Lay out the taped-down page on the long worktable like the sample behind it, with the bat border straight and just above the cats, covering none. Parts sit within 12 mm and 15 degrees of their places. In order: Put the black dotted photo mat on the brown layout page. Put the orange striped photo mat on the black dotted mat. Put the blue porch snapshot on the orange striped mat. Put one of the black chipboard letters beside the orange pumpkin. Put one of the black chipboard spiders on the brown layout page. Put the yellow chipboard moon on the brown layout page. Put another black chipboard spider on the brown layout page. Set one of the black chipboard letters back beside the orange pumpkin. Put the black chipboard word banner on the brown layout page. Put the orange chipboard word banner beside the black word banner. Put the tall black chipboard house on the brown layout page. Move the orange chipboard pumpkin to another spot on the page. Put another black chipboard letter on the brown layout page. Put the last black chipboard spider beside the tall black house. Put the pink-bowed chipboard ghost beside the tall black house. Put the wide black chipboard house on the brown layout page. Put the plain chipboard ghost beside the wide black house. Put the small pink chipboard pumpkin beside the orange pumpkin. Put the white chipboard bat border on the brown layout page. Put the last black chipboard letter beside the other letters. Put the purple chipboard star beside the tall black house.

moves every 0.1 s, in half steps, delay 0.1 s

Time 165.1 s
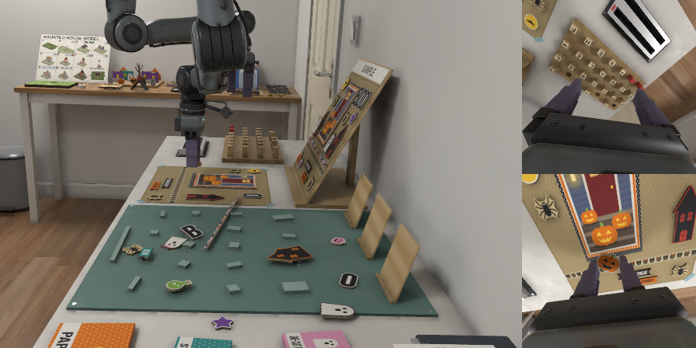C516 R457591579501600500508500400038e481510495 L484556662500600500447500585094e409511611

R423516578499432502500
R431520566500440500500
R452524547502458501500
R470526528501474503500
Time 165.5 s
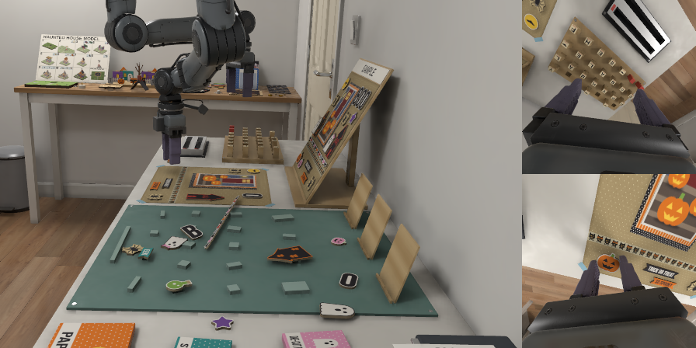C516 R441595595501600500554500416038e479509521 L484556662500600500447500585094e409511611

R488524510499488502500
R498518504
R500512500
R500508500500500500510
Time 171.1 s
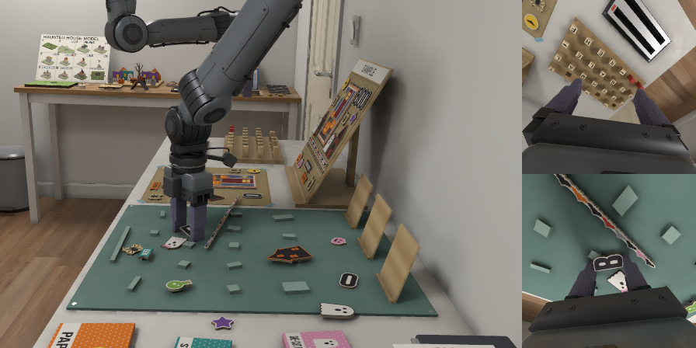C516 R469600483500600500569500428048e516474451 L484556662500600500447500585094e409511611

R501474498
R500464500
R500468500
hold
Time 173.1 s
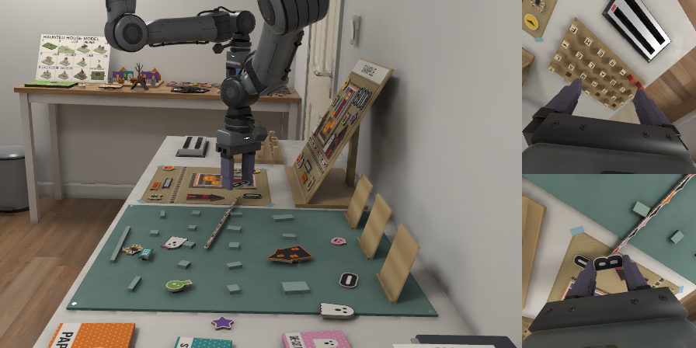C516 R491592539500600500422500437048e512489467 L484556662500600500447500585094e409511611

R535522587498576499500
R525524562498556499500
R514526539501532498500
R507524517501514498500
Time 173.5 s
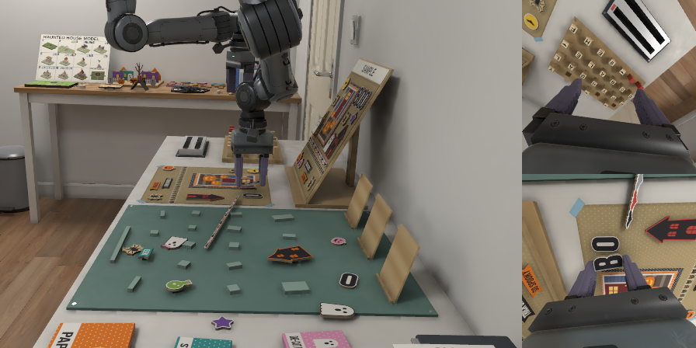C516 R497597556500600499402500482048e504500481 L484556662500600500447500585094e409511611

R503518504
R500512500
R500508500502500501510
R500502500500500500506
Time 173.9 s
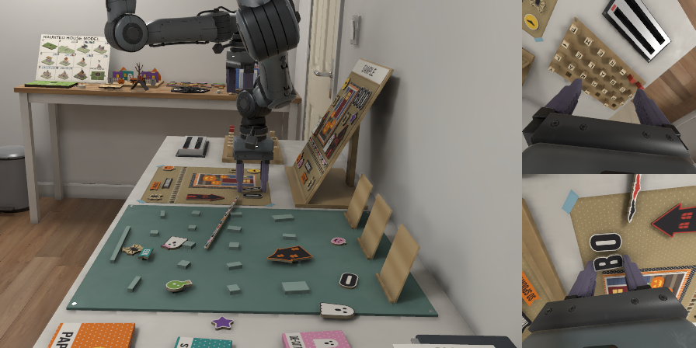C516 R498601557500600500401500486048e503501484 L484556662500600500447500585094e409511611

hold
hold
R500500500
hold
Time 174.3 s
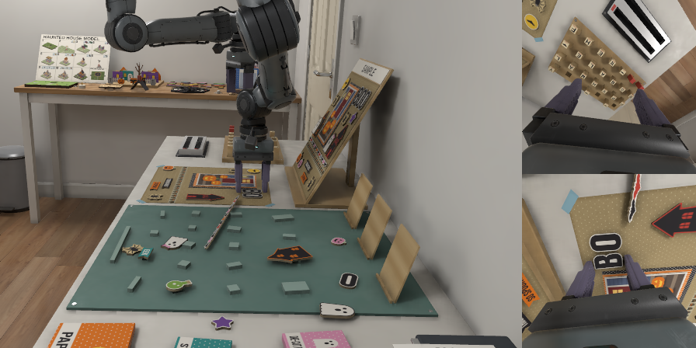C516 R498601557500600500401500486054e503501484 L484556662500600500447500585094e409511611

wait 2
R500492500
R499482497500500500497
R493474487500496500500
R485470472500490500500
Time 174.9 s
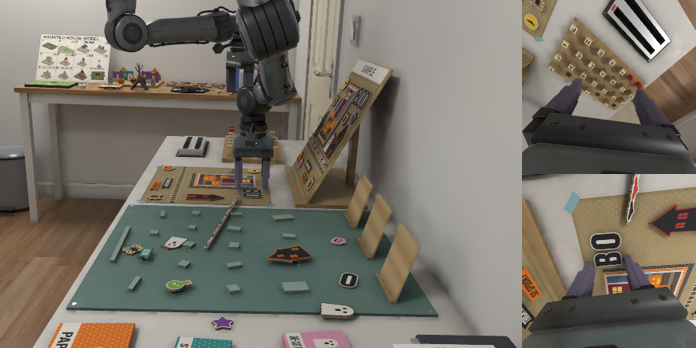C516 R498598557500600500401500485054e503501483 L484556662500600500447500585094e409511611

R473470446500480500500
R460474424500470500500
R451482406500464500500
R447488401500460500500
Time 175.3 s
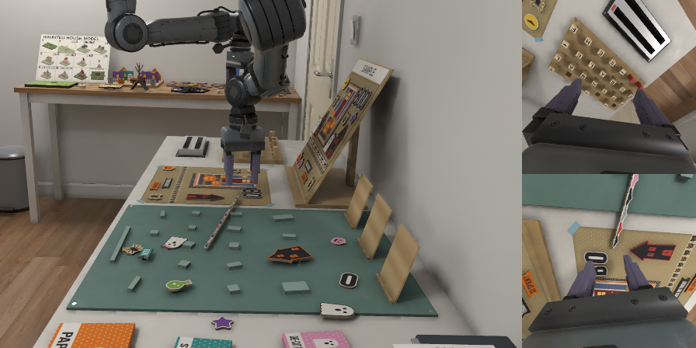C516 R490592543501600500405501468051e505496472 L484556662500600500447500585094e409511611

R448494400500460500500
R446498399499462502500
R447500397499460502500
R446500399502460501500
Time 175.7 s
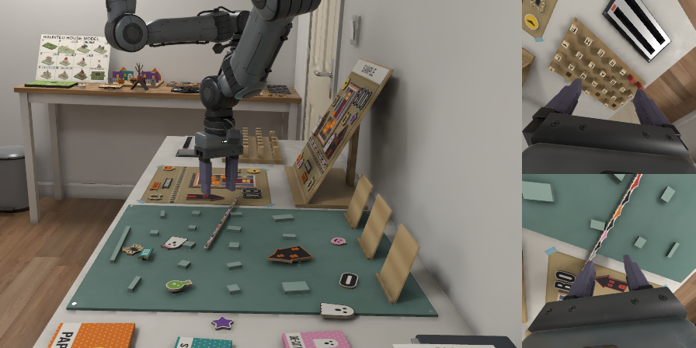C516 R478590520500600500420500441051e509485457 L484556662500600500447500585094e409511611

R446500399502460501500
R446500399500460500500e504466470
R448500400501460498500
R449500401501460498500
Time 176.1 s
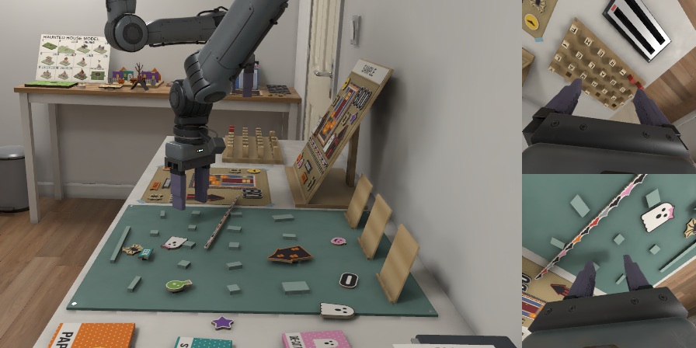C516 R466590498500600500442500419051e510475448 L484556662500600500447500585094e409511611

R448500398500460500500
R447502401500462500500
R451502406500464500500
R455502417500466500500
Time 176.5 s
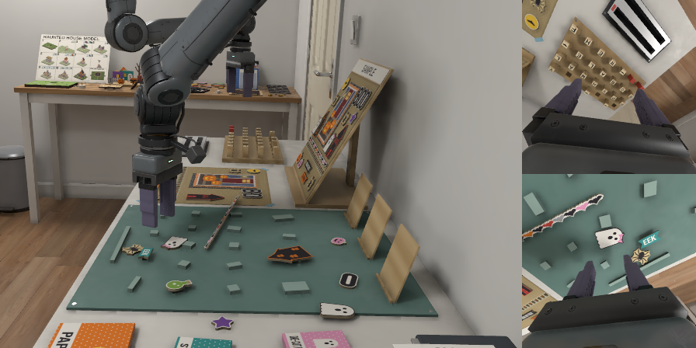C516 R454591475500600500468500405051e507472442 L484556662500600500447500585094e409511611

R469508442500476500500
R481512466500486500500
R492510485
hold
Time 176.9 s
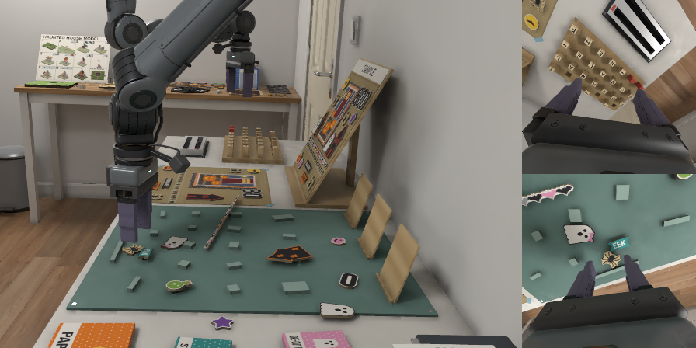C516 R449592463500600500484500401051e504472441 L484556662500600500447500585094e409511611

R499500502500500500500
hold
R500502500500498500500
R500516500500490500500
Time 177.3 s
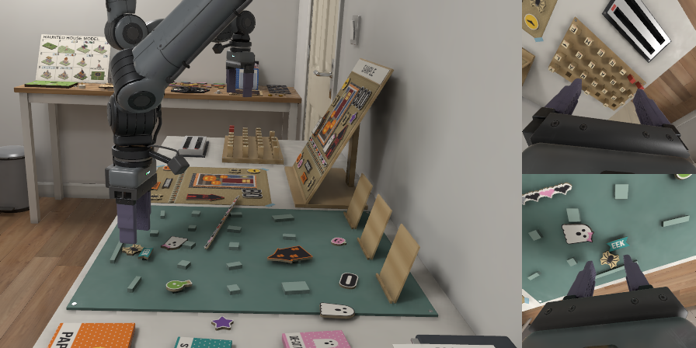C516 R448593463500600500485500401051e503473441 L484556662500600500447500585094e409511611

R499530502500484500500e500524518
R501530503500488500500
R502526501
R499516497
